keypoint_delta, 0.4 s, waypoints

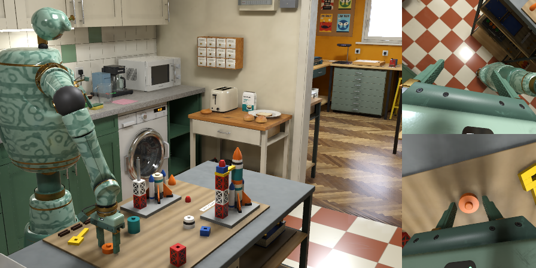R -301 733 1246, -1 100 0, -82 -1 57, 60. L -609 488 2229, 50 87 -4, -8 0 -100, 110. Base. Camera 759, 0 27 96, 100 0 0

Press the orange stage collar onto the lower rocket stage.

R500505500500500499500500500 L500500500 B500500500
